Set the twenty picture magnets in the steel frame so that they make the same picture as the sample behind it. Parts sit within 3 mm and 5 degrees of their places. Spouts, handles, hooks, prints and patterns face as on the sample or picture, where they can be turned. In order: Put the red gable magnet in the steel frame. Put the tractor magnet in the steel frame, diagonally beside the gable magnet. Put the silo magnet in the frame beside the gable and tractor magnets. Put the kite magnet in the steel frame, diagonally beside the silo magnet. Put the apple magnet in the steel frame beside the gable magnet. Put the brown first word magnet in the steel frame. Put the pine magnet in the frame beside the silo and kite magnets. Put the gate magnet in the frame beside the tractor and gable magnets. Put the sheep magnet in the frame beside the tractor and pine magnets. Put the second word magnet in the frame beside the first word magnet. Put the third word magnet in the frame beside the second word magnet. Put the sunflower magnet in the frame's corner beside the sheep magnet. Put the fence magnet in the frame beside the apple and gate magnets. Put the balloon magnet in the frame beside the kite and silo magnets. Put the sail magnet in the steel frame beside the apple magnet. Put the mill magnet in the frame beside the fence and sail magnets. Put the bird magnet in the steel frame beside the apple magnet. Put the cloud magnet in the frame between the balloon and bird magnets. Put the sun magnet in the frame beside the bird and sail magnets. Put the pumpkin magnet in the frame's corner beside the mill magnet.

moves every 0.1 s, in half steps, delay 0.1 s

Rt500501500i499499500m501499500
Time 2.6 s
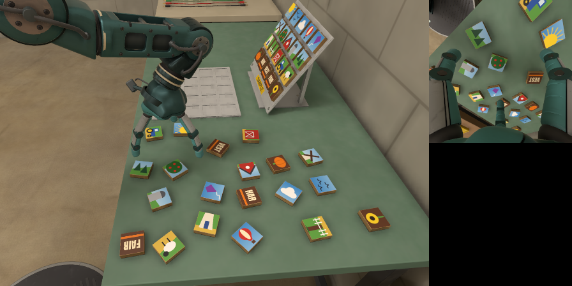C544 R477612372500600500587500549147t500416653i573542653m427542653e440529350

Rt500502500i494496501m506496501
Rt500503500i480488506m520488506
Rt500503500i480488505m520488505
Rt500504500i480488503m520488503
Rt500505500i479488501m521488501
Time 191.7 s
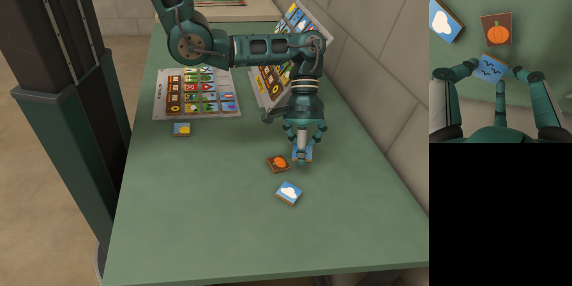C544 R560623385526596496544492589041t500448654i515508651m485509652e487558391

R450494589537572478500
R451494591545568482500
R453496590548566487500
R454498589549564497500
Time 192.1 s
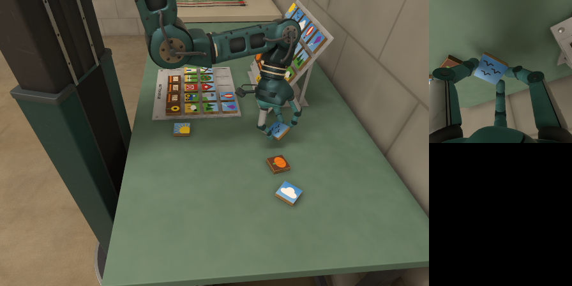C544 R551621402540592503576465555041t500448654i515508651m485509652e478560391

R455500591547562510500
R457502591541562525500
R458506593534562536500
R458508595525564540500
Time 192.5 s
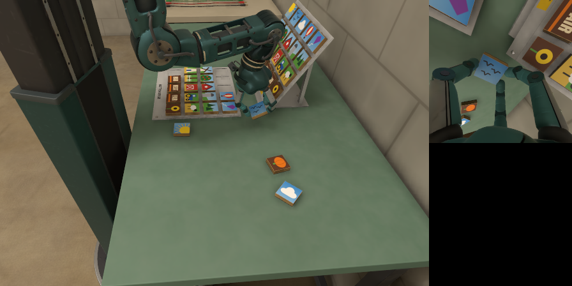C544 R540621422538591513592461500041t500448654i515508651m485509652e473560390

R458508595519566540500
R458506595511568536500
R458506593506572534500
R456506593503574530500
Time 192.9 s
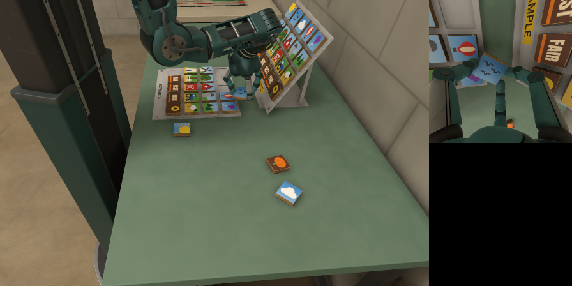C544 R530623442518598511586490451041t500448654i515508651m485509652e478560394

R458508595499576525500
R458510593496578520500
R460512588494574514500
R467514575493564511500
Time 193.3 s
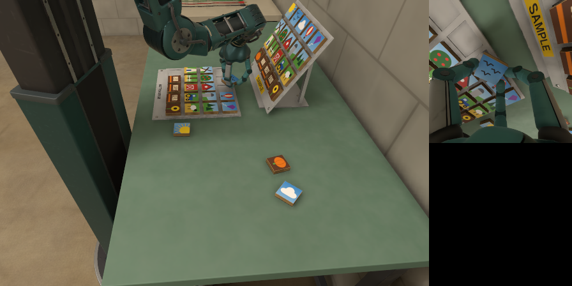C544 R518625464501600502540501409041t500448654i515508651m485509652e479559401

R474514558492550509500
R485512538493532504500
R493508519496514501500
R500504506498506501500
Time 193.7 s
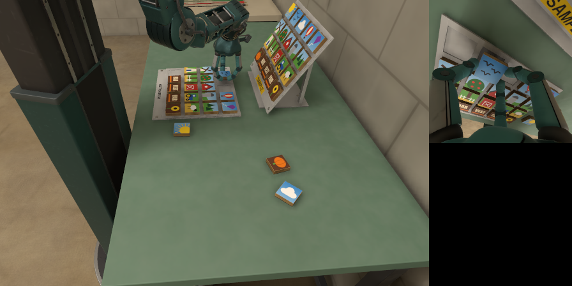C544 R513628474496600496511496401041t500448654i515508651m485509652e480557406

hold
hold
R497506499502500499500
R496512499502502499500
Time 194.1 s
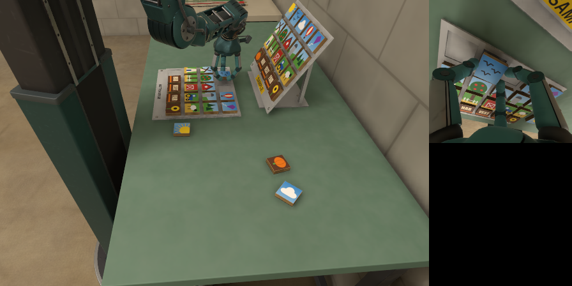C544 R513628475495600495508495400041t500448654i515508651m485509652e480557408

R496514501
R500510500
R502506499
hold
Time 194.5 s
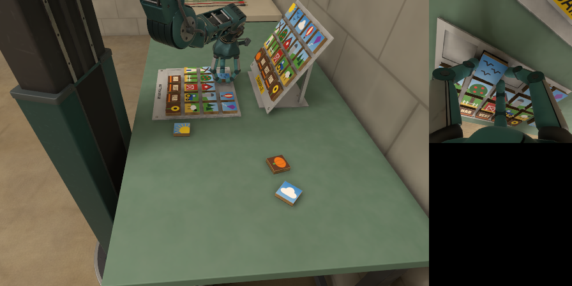C544 R513631475495600496507496400041t500448654i515508651m485509652e480557407

hold
hold
Rt500494500
hold
Rt500494500
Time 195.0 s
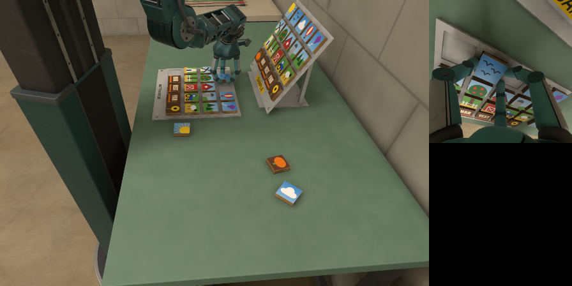C544 R513631475496600496507496400044t500444654i514508651m485509652e480557407

Rt500494500
Rt500494500
Rt500495499
Rt500497499
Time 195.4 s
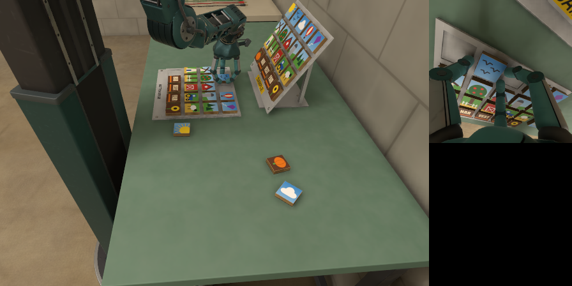C544 R513631475496600496507496400048t500437654i514508651m485509652e480557407

Rt500498499
hold
hold
R501492497
R502482493
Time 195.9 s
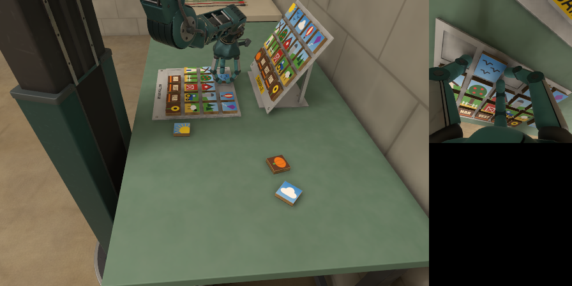C544 R513631475496600496507496400049t500435653i514508651m485509652e480557407

R501472491
R502466487
R508468470500502500500
R514476450
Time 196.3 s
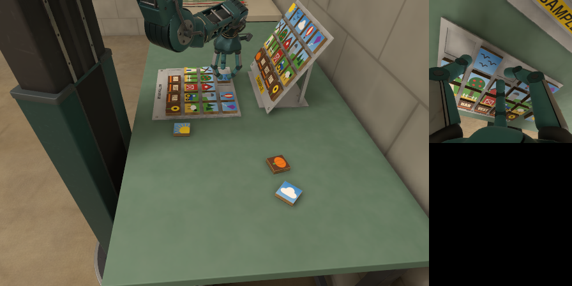C544 R514625473496600496507497400049t500435653i514508651m485509652e479558405

R520486423500504500500
R524496401500508500500
R526500389499510498500
R530500386499512498500
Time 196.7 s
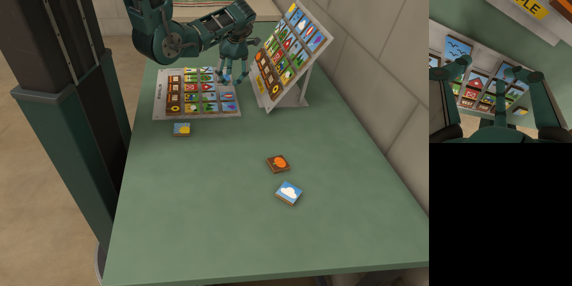C544 R518622454496600497502497400049t500435653i514508651m485509652e474560395

R529502384499516498500
R529502384499520498500
R530502386497522499500
R530500386497524499500
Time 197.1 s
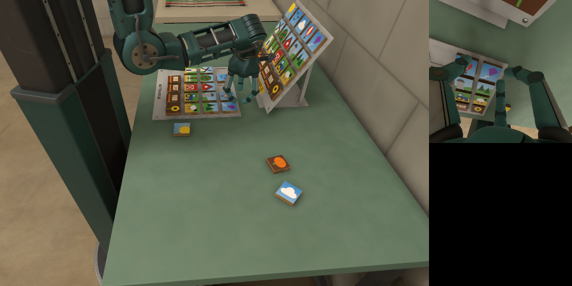C544 R525622429497600499489498401049t500435653i514508651m485509652e465561386

R529500384497528497500
R531502384497530497500
R530502382497530499500
R531502384499528498500
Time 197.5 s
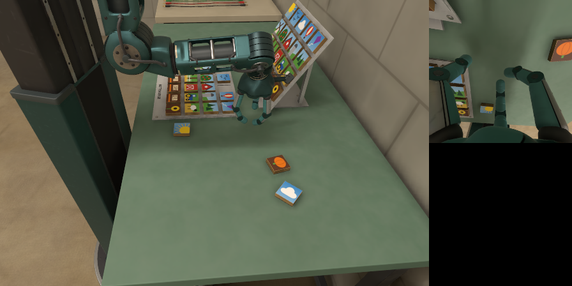C544 R531622403498600499468498405049t500435653i514508651m485509652e461561387

R531502384499528498500
R533500383497528499500
R531502384497524499500
R531504384497522499500
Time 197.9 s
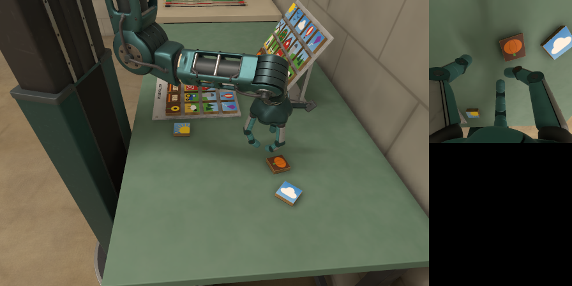C544 R538622378499600500449500414049t500435653i514508651m485509652e466561387

R532508386498518501500
R531512390500514500500
R524514409499510498500
R517514432497508499500
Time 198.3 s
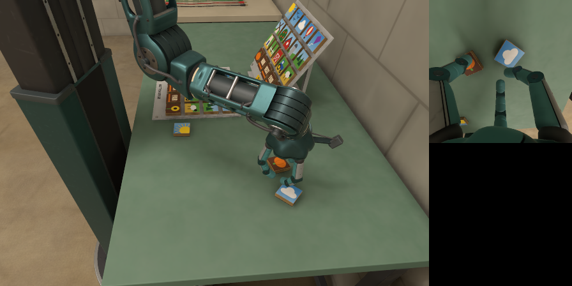C544 R544625352500600501438501421049t500435653i514508651m485509652e481559376

R510512459
R505510482
R502506493
hold
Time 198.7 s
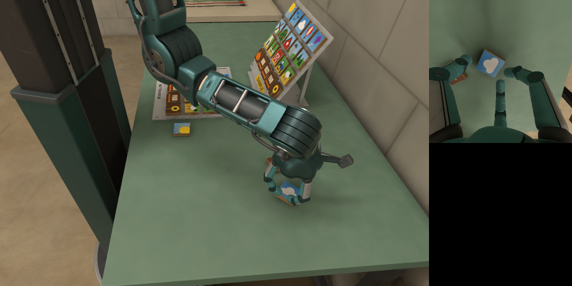C544 R546627346500600500437500422049t500435653i514508651m485509652e484558372

hold
hold
R499514503
R499528503
R498528501
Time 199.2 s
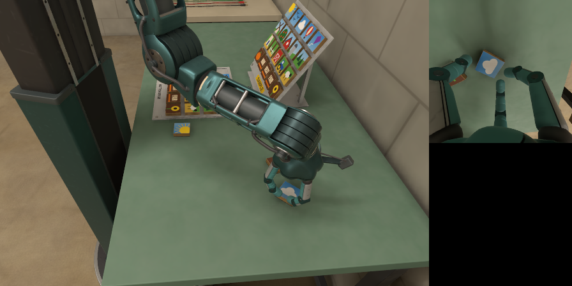C544 R546628346500600500437500422049t500435653i514508651m485509652e484558372

R500520500
R500512500
hold
hold
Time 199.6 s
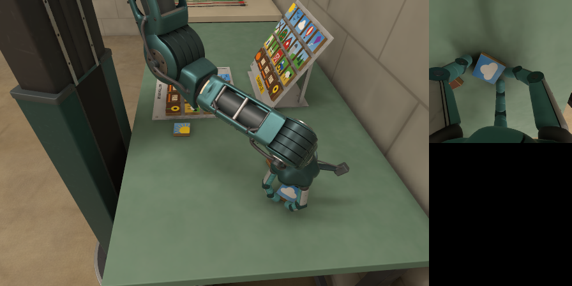C544 R546633346500600500437500422049t500435653i514508651m485509652e485557372

hold
Rt500507501
hold
Rt500507501
Rt500507500
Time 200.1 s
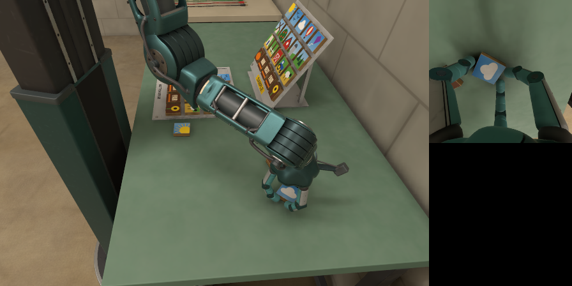C544 R546633346500600500437500422045t500441654i514508651m485509652e485557372

Rt500507500
Rt500507500
Rt500507500
Rt500507500
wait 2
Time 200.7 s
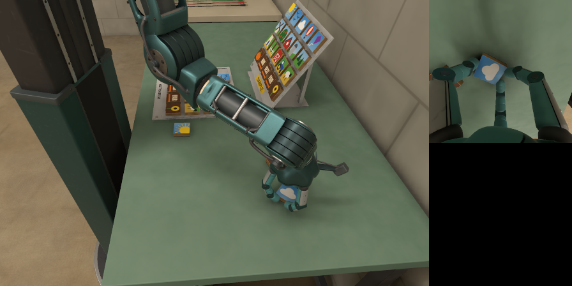C544 R546633346500600500437500422041t500448654i515508651m485509652e485557372

R500492500499500498500
R500482500499498496500
R499472503496496495500
R496468508496492493500
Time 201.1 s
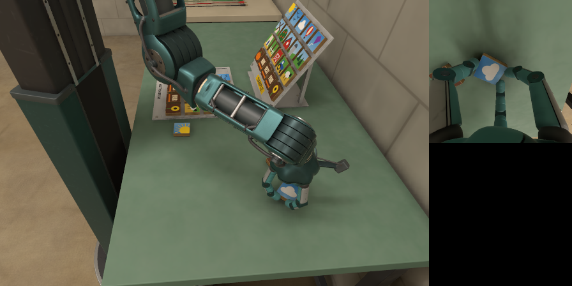C544 R546630346502600499438500422041t500448654i515509651m484509652e484558372

R492470521495478491500
R489474533493462492500
R486484548489444493500
R483492560487430491500
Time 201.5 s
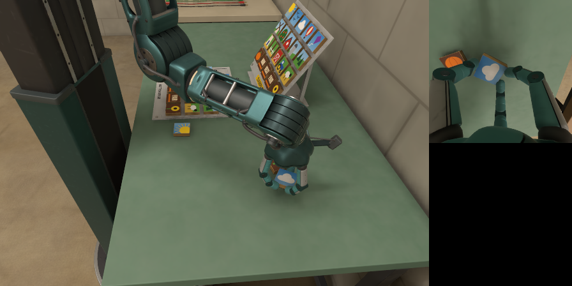C544 R544624351509599495456500410041t500448654i515509651m484509652e479559377

R480494565486422490500
R476494566484418490500
R477494568482416489500
R477494568479416488500
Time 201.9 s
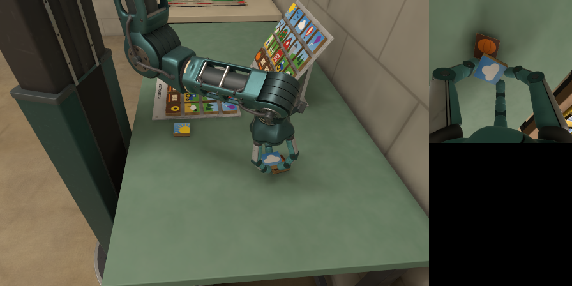C544 R539623367523597492523486404041t500448654i515509651m484509652e471561384

R478494565479416486500
R478494565476416484500
R478494565477416486500
R477494568477414488500
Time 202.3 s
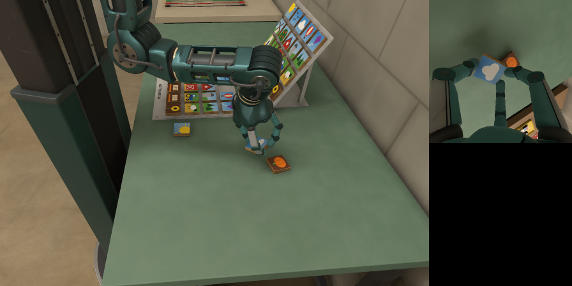C544 R535621380537593493568469433041t500448654i515509651m484509652e463561388

R479496567476412491500
R480498565475414493500
R480498565475414493500
R478498565474412491500
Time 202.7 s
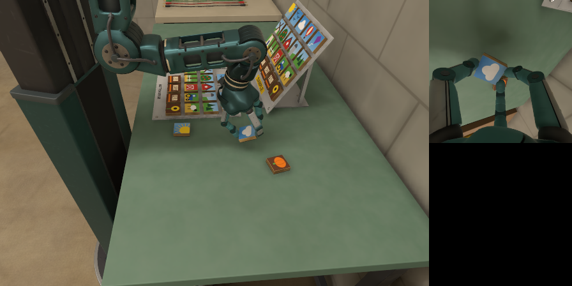C544 R531620395544590503590456495041t500448654i515509651m484509652e456560386

R480498565475412493500
R480500565475412495500
R481500567474410498500
R481502567473410502500
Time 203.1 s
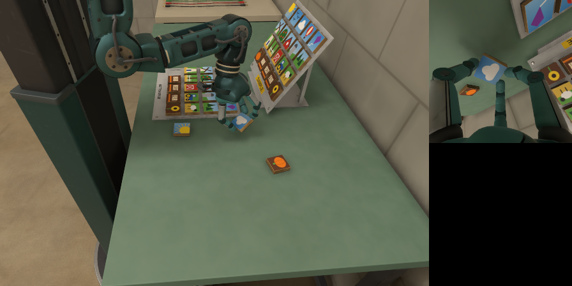C544 R526620410542589516568458560041t500448654i515509651m484509652e455560382

R483504566475410506500
R483506568473410508500
R483506568472410511500
R481506569474410512500
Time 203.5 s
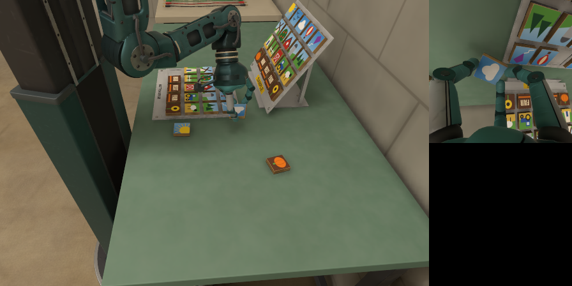C544 R521622426522596519504480598041t500448654i515509651m484509652e464561385

R481506569476412512500
R481506567478412511500
R481506567483412512500
R481506569487412512500
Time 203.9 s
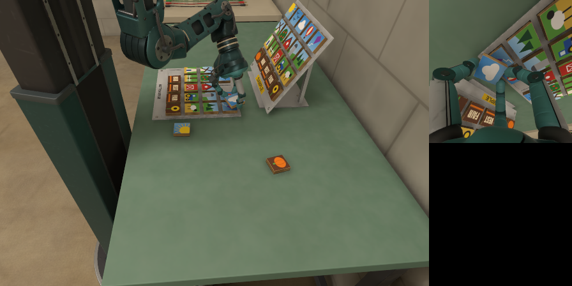C544 R517623440505599512449492586041t500448654i515509651m484509652e469561391

R481506567491414511500
R479506567493416511500
R480506565495420510500
R482508562497424509500
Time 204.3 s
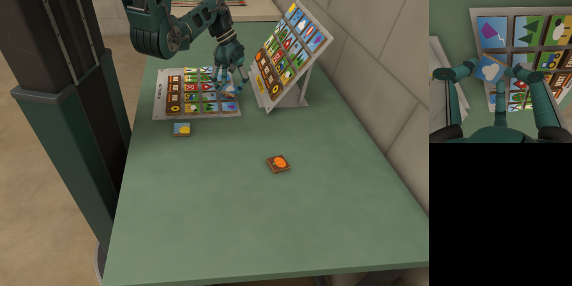C544 R512625456490600501405490531041t500448654i515509651m484509652e473559401

R484508551499438509500
R489508539498454507500
R493506523497472505500
R497504511499486504500
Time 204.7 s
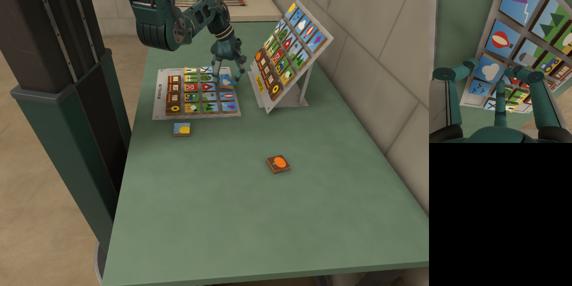C544 R509626465486599495401485496041t500448654i515509651m484509652e474558406

hold
R500500500500500500500
hold
hold
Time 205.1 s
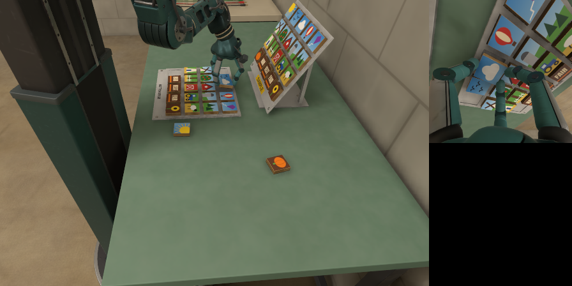C544 R509627465485599494402484492041t500448654i515509651m484509652e475558407

R499508498499502498500
R499516498499502496500
R499516498
R500510500
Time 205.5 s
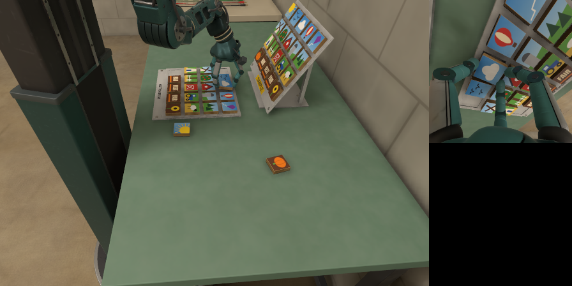C544 R509629465486599493401486493041t500448654i515509651m484509652e474558408

R500506500500502500500
R501502502
Rt500504500
hold
hold
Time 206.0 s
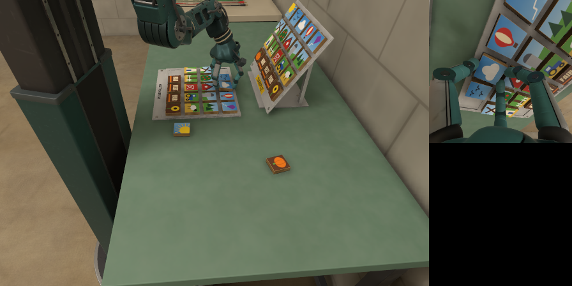C544 R509630465487599493401486494041t500448654i515509651m484509652e475558408

Rt500494500
hold
Rt500494500
Rt500494500
Rt500494500
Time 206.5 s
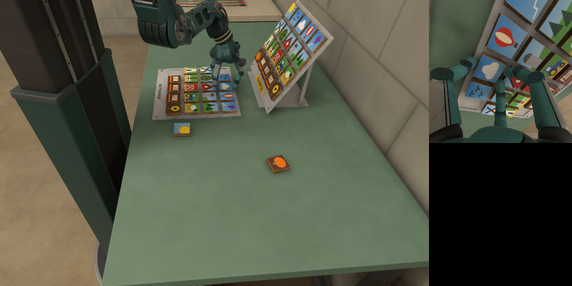C544 R509630465486599493401486494044t500442654i514508651m485509652e475558408

Rt500494499
Rt500494499
Rt500494499
Rt500498500
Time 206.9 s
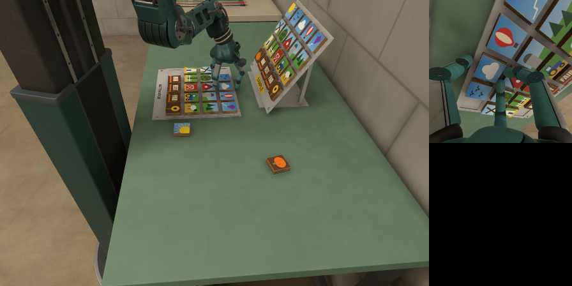C544 R509630465486599493401486494050t500434653i514508651m485509652e475558408

Rt500501500
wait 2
R497494499
R496484499t500501500
R492476496
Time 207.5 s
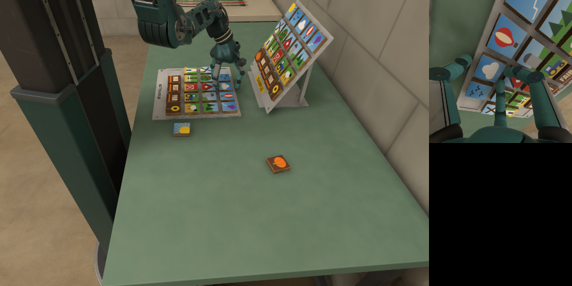C544 R509630465486599493401486494050t500434653i514508651m485509652e474558408

R490470488
R485472471501502497500
R475478453501504496500
R460488431501504496500
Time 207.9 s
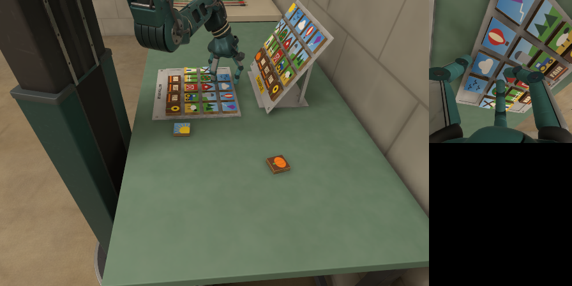C544 R507624462487599494401487495049t500435653i514508651m485509652e472559403

R448496413503506495500
R440500401502506493500
R438502400502504493500
R436502401503504495500
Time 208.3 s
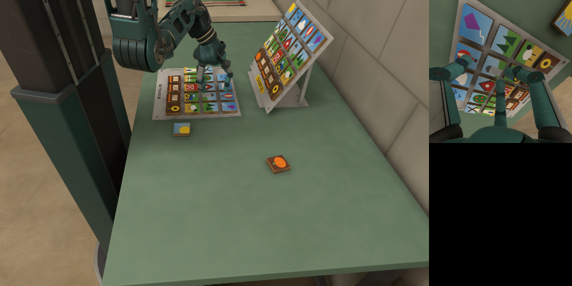C544 R496622444492600496400492499049t500435653i514508651m485509652e465561383

R436504402503502495500
R439510404503500495500
R442514407503498495500
R450516421501496496500
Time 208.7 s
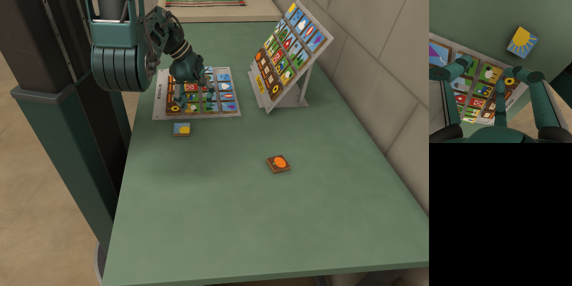C544 R482623423497600499400497500049t500435653i514508651m485509652e466556358

R465516440501494497500
R479514465500496500500
R489512485498498501500
R492506496498498501500
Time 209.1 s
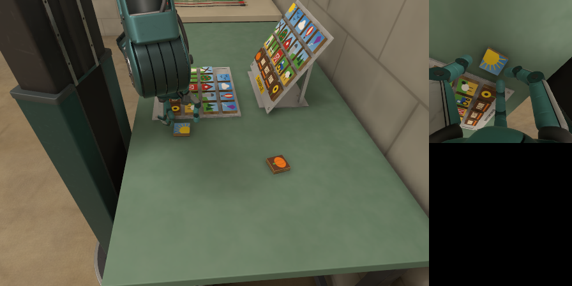C544 R474626409500600500400500496049t500435653i514508651m485509652e483551350

hold
hold
hold
R502516499
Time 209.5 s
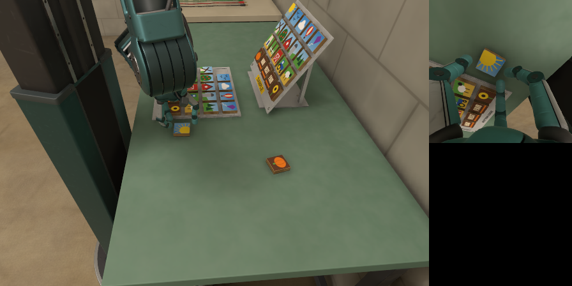C544 R473627408500600500400500496049t500435653i514508651m485509652e483551351

R502530499
R500530500
R498522501
R500512500
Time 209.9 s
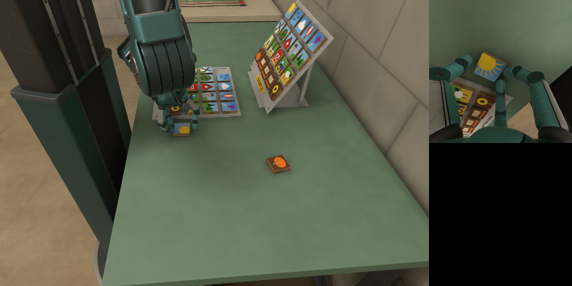C544 R474632408500600500400500496049t500435653i514508651m485509652e483552352

hold
hold
hold
Rt500507501
hold
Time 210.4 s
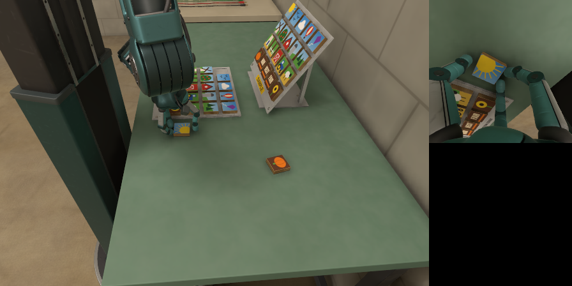C544 R474633408500600500400500496049t500435653i514508651m485509652e482552352

Rt500507501
Rt500507500
Rt500507500
Rt500507500
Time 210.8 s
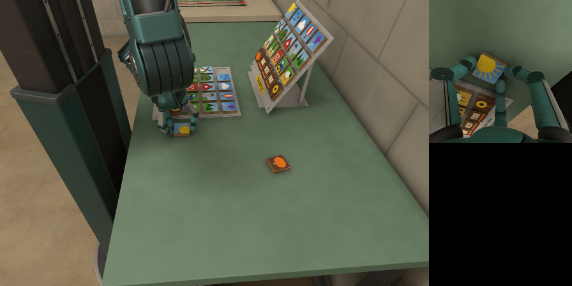C544 R474633408500600500400500496043t500444654i514508651m485509652e482552352

Rt500507500
Rt500507500
Rt500508500
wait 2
R500488500504500499500t500508499
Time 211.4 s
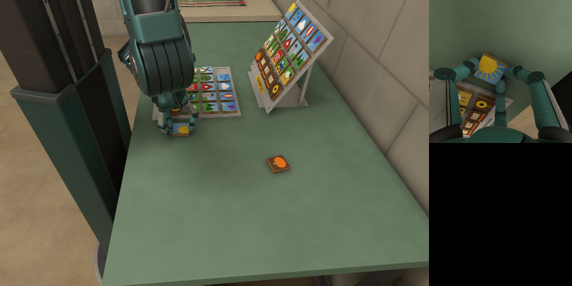C544 R474633408500600500400500496041t500448654i515509651m484509652e482552352

R500476500506502498500
R500464500508504498500
R501454504511508496500
R507456510512524498500
